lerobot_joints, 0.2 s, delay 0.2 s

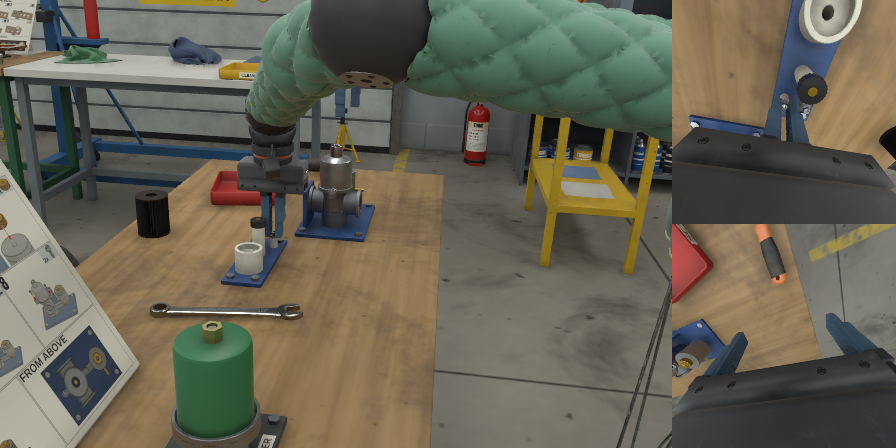R joints 99 56 -95 96 -85 91 -140, 822 -379 162, 0 0 -100, 0 -100 0, 110. L joints 105 31 -118 97 101 -69 159, 810 100 40, 0 0 -100, 99 14 0, 8. Torso joints 565. Camera 399 1098 467, 27 -89 -36, -95 -30 2
{"right_j1.pos": 98.5, "right_j2.pos": 55.6, "right_j3.pos": -94.8, "right_j4.pos": 95.6, "right_j5.pos": -85.4, "right_j6.pos": 91.5, "right_j7.pos": -140.1, "right_grip.pos": 100, "left_j1.pos": 105.5, "left_j2.pos": 31.1, "left_j3.pos": -117.8, "left_j4.pos": 97.0, "left_j5.pos": 101.1, "left_j6.pos": -69.1, "left_j7.pos": 158.8, "left_grip.pos": 7, "t1.pos": 564.5}

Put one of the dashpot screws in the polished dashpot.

{"right_j1.pos": 98.5, "right_j2.pos": 55.6, "right_j3.pos": -94.8, "right_j4.pos": 95.6, "right_j5.pos": -85.4, "right_j6.pos": 91.4, "right_j7.pos": -140.1, "right_grip.pos": 100, "left_j1.pos": 106.8, "left_j2.pos": 31.1, "left_j3.pos": -117.0, "left_j4.pos": 97.4, "left_j5.pos": 102.2, "left_j6.pos": -70.4, "left_j7.pos": 158.9, "left_grip.pos": 0, "t1.pos": 564.8}
